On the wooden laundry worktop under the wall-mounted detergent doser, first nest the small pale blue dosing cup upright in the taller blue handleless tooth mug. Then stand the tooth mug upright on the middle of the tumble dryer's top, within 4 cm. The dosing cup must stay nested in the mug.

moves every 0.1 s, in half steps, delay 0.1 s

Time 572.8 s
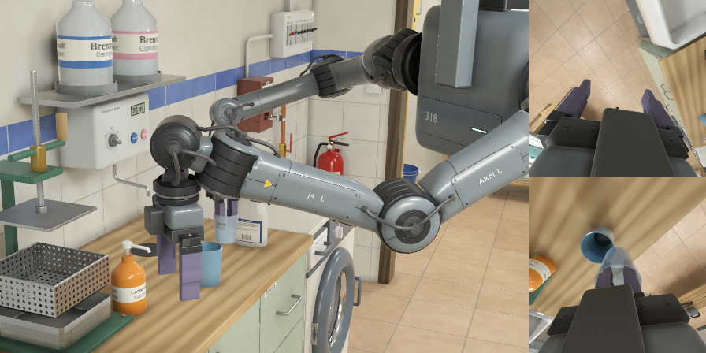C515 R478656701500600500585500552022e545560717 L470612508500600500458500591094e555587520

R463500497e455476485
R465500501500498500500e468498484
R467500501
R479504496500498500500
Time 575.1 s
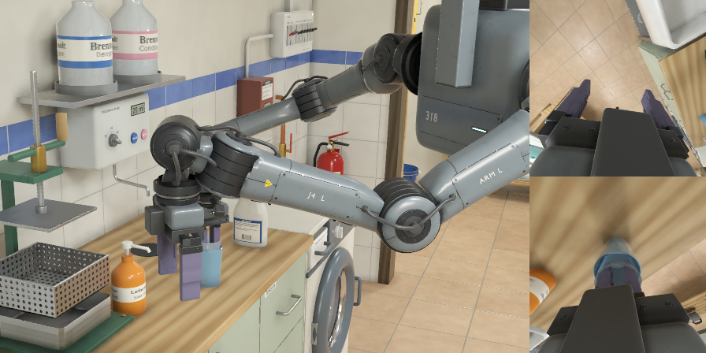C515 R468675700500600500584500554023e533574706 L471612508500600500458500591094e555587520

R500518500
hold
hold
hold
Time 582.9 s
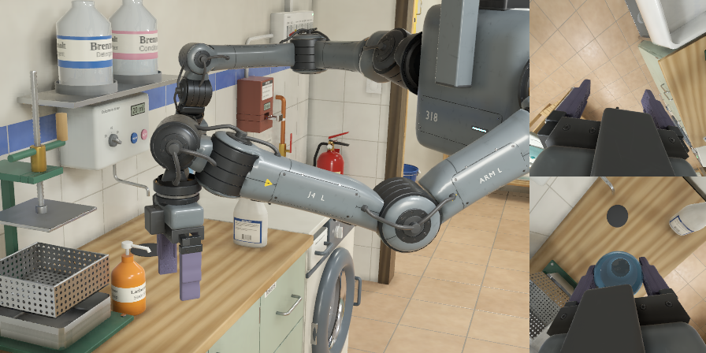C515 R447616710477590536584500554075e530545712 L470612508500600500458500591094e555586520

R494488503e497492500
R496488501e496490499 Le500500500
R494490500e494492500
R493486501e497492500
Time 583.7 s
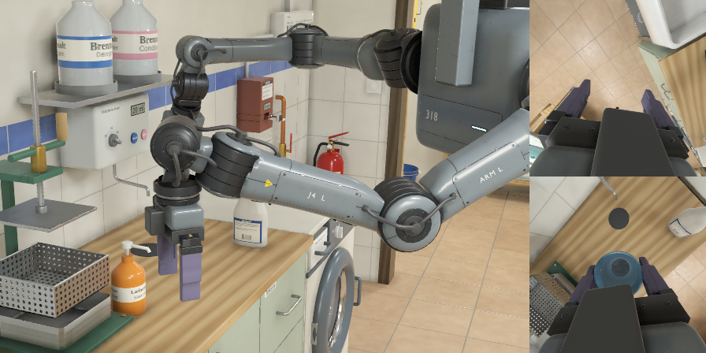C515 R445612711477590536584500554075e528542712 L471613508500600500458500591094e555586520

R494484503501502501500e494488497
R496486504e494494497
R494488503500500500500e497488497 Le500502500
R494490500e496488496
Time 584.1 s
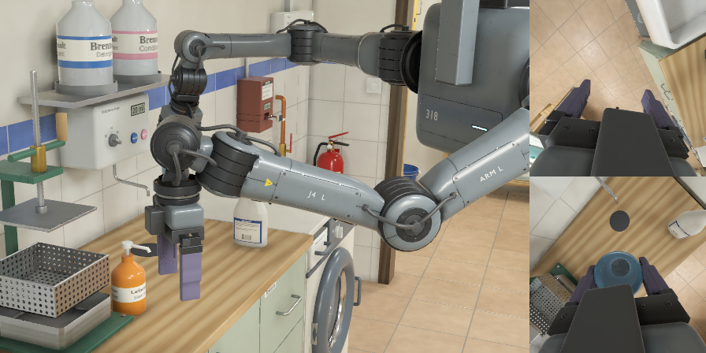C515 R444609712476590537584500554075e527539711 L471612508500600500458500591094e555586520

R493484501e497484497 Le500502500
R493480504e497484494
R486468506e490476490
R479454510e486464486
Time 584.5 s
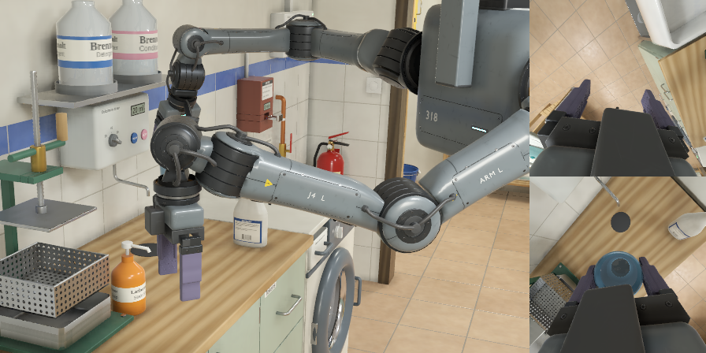C515 R443606712476590537584500554075e527536711 L471612508500600500458500591094e555587520

R476448510e485458484
R482454510500502500500e485464484
R484466507
R491482503
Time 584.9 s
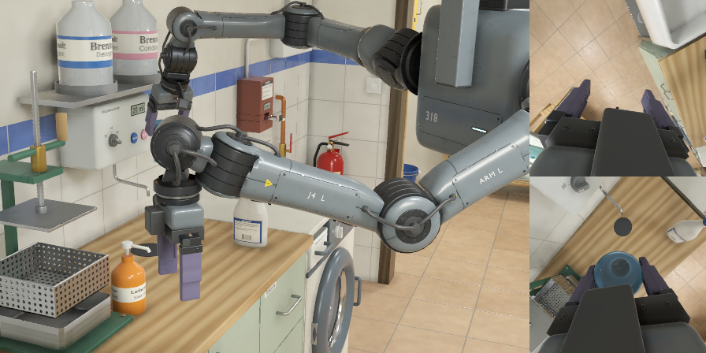C515 R438595714477590537585500553075e523528708 L470612508500600500458500591094e555587520

hold
hold
hold
hold
B497498500
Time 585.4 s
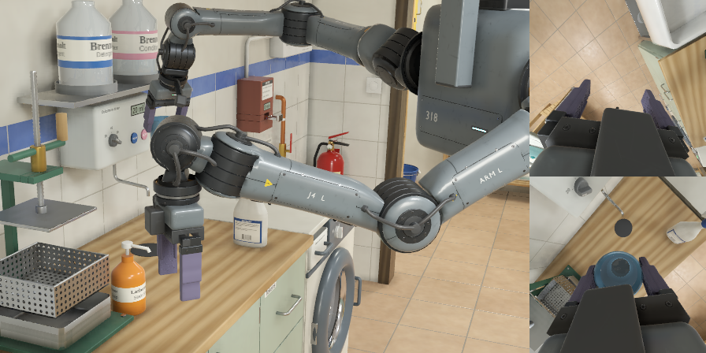C515 R437594714477590537585500553075e523527707 L471612508500600500458500591094e555587520

B493494501
B488490501
R500498503 B484486501
B480483501
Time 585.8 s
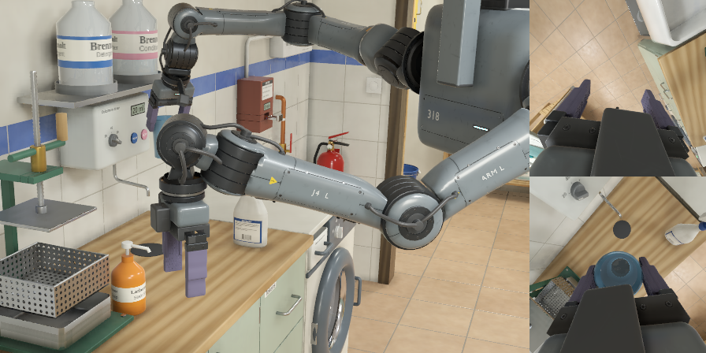C515 R439594718477590537585500553075e524527710 L473612512500600500458500591094e557587523

B476480502
B473477503
B469473503
B465470503
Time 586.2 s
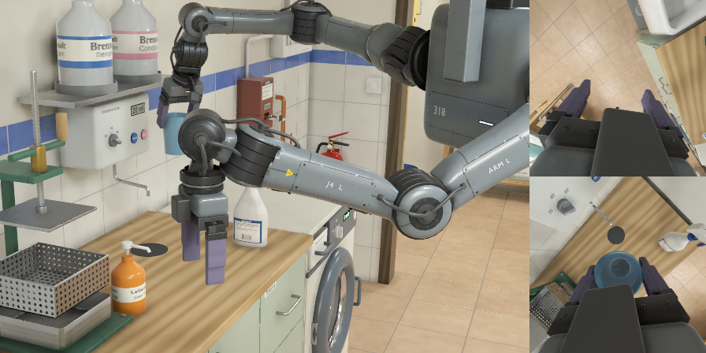C515 R444594731476590537584500554075e529527722 L479612524500600500457500590094e563587535

B462467503
B459465503
B456463503
B454461504
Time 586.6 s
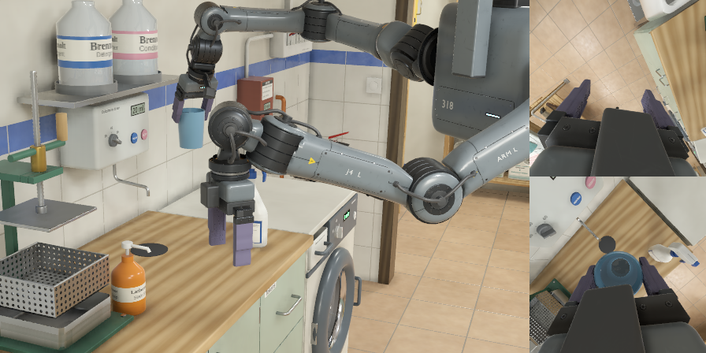C515 R452594750476590536584500555075e537527741 L489612544500600500457500590094e573587555

B452458504
B450457504
B448456504
B447455504
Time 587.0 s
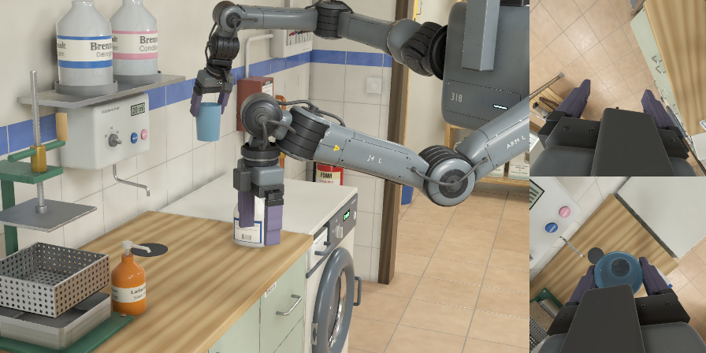C515 R462594774476590536583500556075e547527766 L502612569500600500455500590094e585587580

B446454504
B445453505
B445452505
B445453504
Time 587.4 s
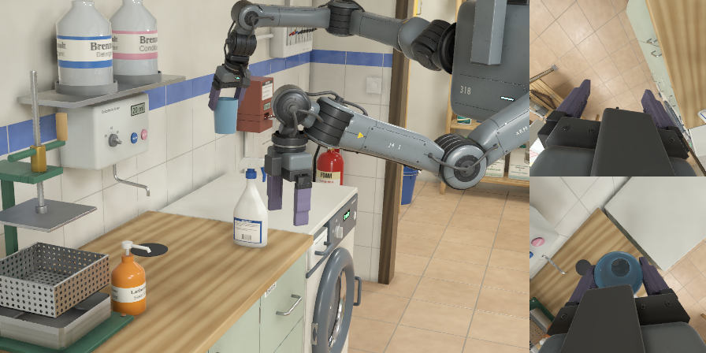C515 R473594801475590536582500557075e558527794 L516612596500600500454500589094e598587609

B446454504
B447454505
B448455505
B449456504
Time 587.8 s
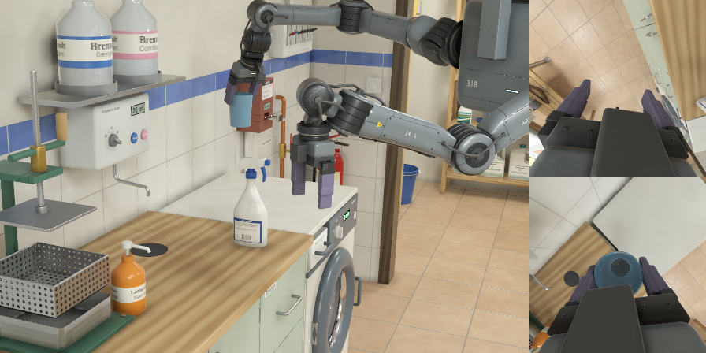C515 R483594828475590535581500558075e568527822 L529612624500600500453500588094e611587637

B450458503
B452460504
B455462504
B458464503
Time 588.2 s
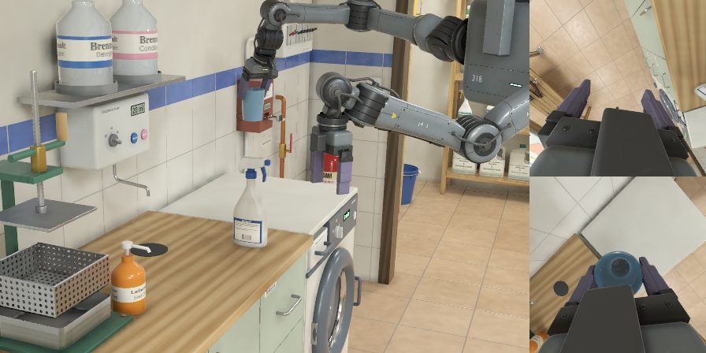C515 R493594853474590535581500559075e577527848 L540612649500600500452500588094e623587664

B461466503
B464469503
B468472503
B471476502
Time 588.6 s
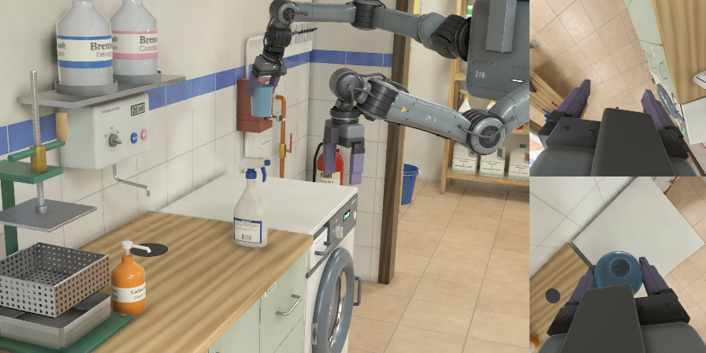C515 R499594872474590535580500560075e584527869 L549612669500600500451500587094e632587685

B474479502
B478482502
B483485502
B487488501
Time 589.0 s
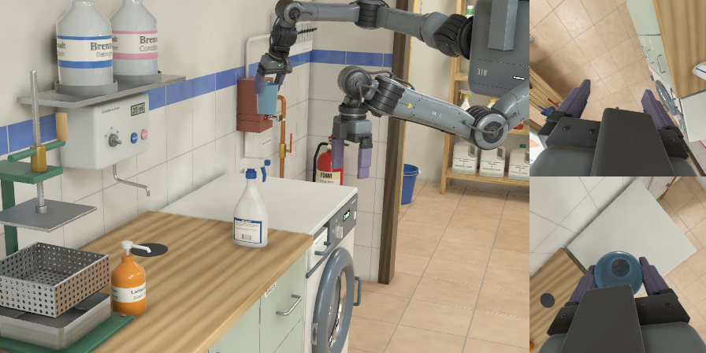C515 R504594884474590535580500560075e589527883 L555612681500600500451500587094e637587699

B491492500
B495496500
hold
hold
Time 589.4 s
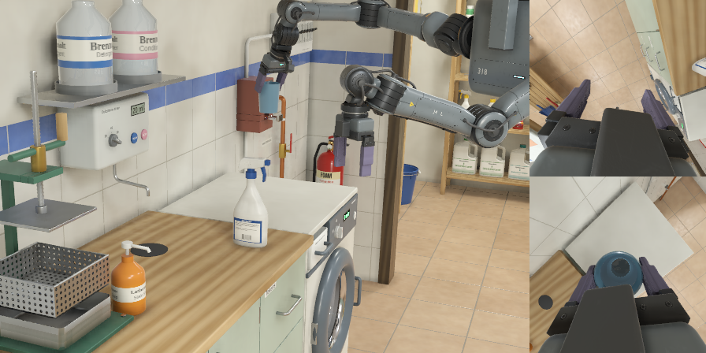C515 R505594888474590535580500560075e591527888 L556612685500600500450500587094e639587705

hold
hold
R500520506
R498546510
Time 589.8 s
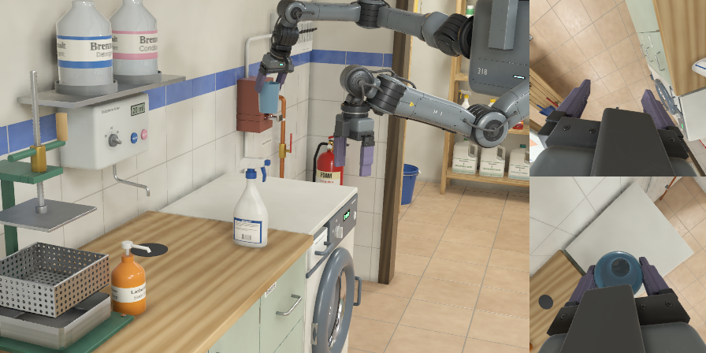C515 R505595888473590535580500560075e591527888 L556612685500600500450500587094e639587705

R498568516e501534507
R497580520500498500500e501540507
R498590524e504538507
R497592523e497534503
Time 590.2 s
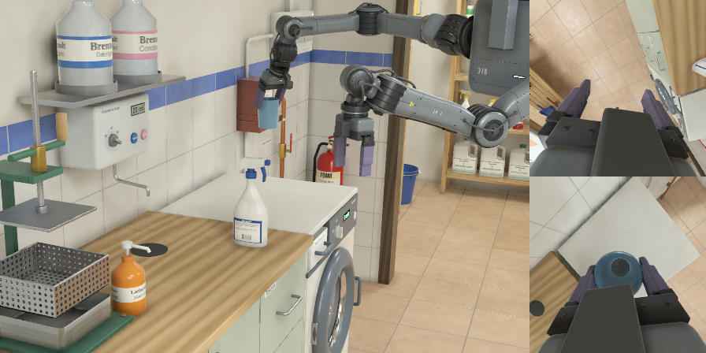C515 R504611892474590535579500561075e591533889 L556612685500600500450500587094e639586705

R497594523e494528497
R497596523499498501500e492526494
R497596523e487528487 Le500500500
R497594523500498500500e483532480
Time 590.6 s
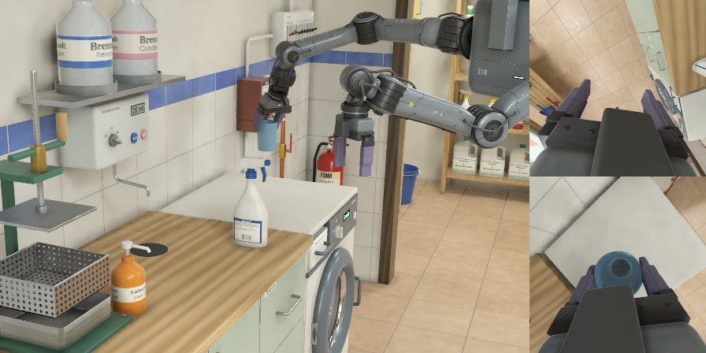C515 R504633897473590534579500561075e589540888 L556612685500600500450500587094e639587705

R497594523
R497594523
R497594520500498500500e479552467
R497592517e486562466
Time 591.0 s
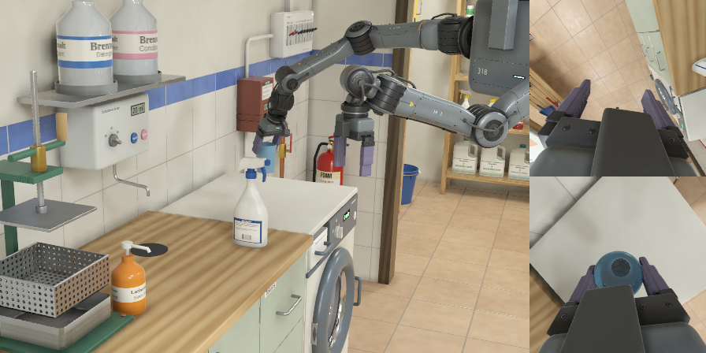C515 R503654902473590534578500562075e584548882 L556612685500600500450500587094e639587705

R500586514e486564463
R497574508e493564462
R497558503
R501540501
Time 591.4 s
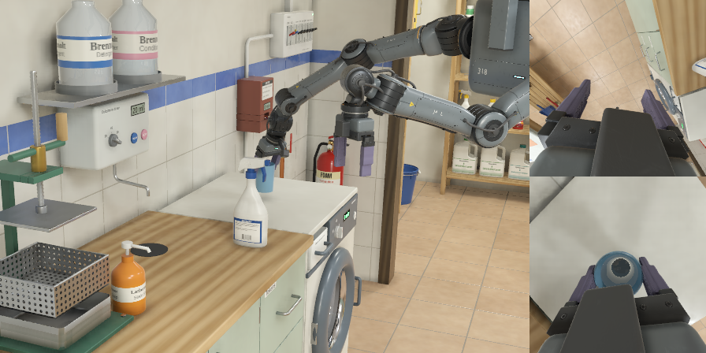C515 R503672905473590534578500562075e581562873 L556612685500600500450500587094e639587705

R499518501
R499504501
hold
hold
R499502499
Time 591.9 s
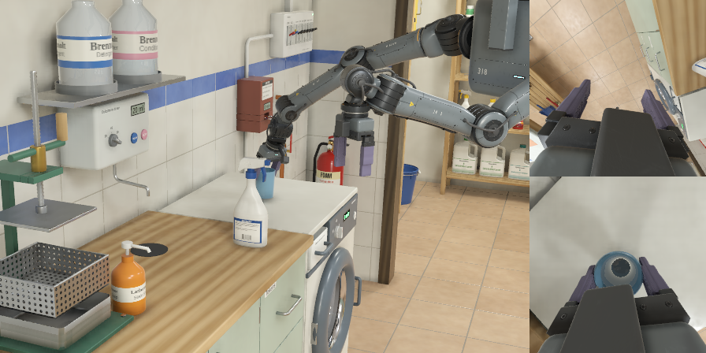C515 R503676905473590534578500563075e580568869 L556612685500600500450500587094e639587705

R499506499
R500508500
R500510500e507516496
R500510500
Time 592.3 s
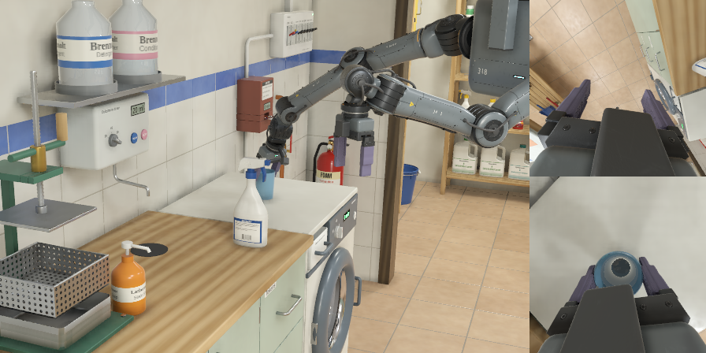C515 R503677905473590534578500562075e580569868 L556612685500600500450500587094e639587705

R500500500
hold
hold
hold
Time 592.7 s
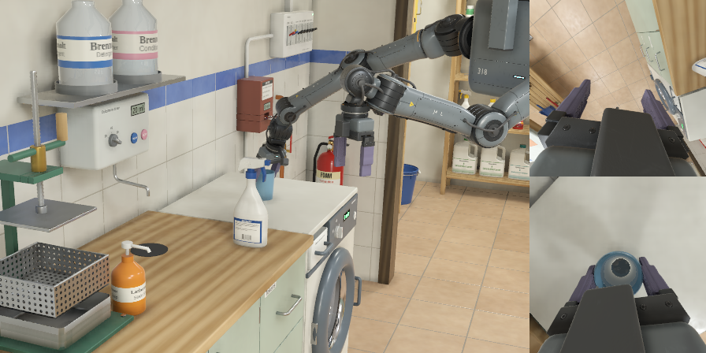C515 R503678905473590534578500562075e580570868 L556612685500600500450500587094e639587705

hold
hold
R500500500500500500519
hold
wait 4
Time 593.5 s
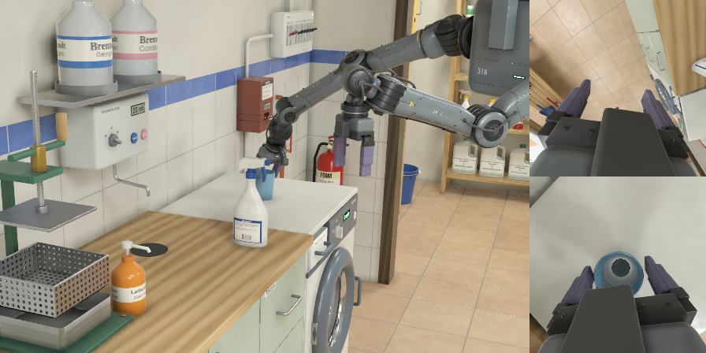C515 R503678905473590534578500562094e580570868 L556612685500600500450500587094e639587705

hold
R504488496
R510466490
R513440485
R517422478
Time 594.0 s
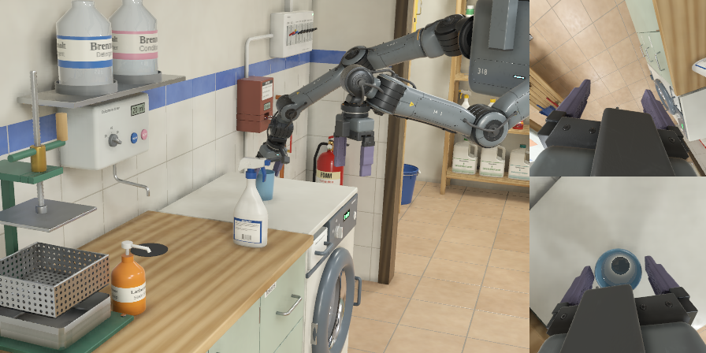C515 R504674904473590534578500563094e582566873 L556612685500600500450500587094e639587705

R520418475
R520422475
R516436479
R511454486
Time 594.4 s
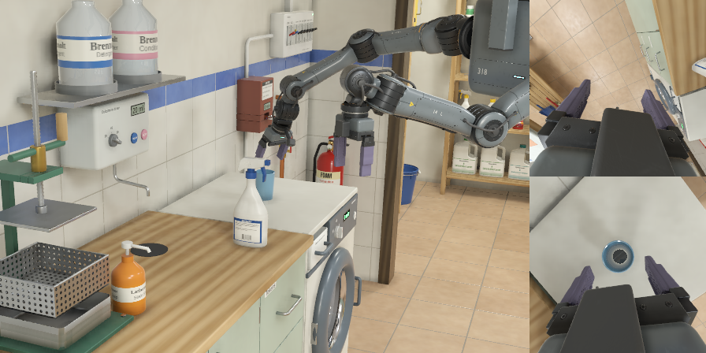C515 R508657899473590534578500563094e588553885 L556612685500600500450500587094e639587705

R506474492500500500500
R503490497
hold
hold
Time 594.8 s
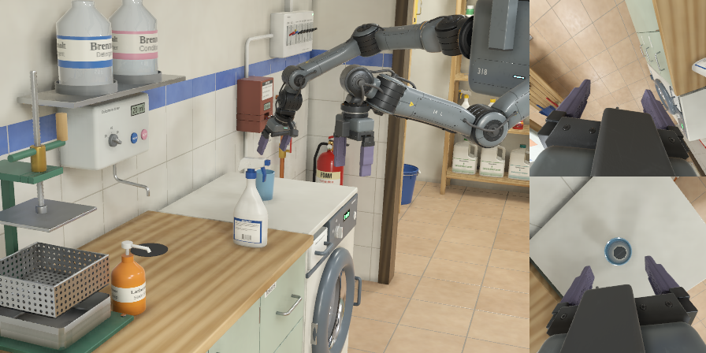C515 R510650897473590534578500563094e591550888 L556612685500600500450500587094e639587705

hold
hold
hold
hold
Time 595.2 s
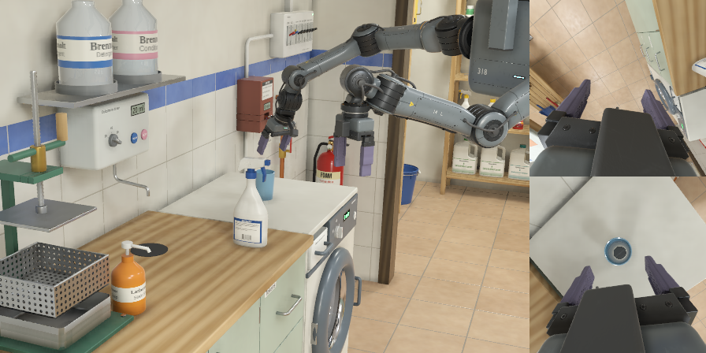C515 R510650897473590534578500563094e591550888 L556612685500600500450500587094e639587705

hold
hold
hold
hold
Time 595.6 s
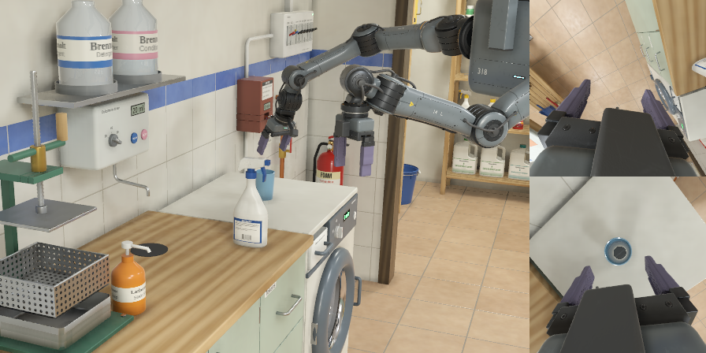C515 R510650897473590534578500563094e591550888 L556612685500600500450500587094e639587705

done
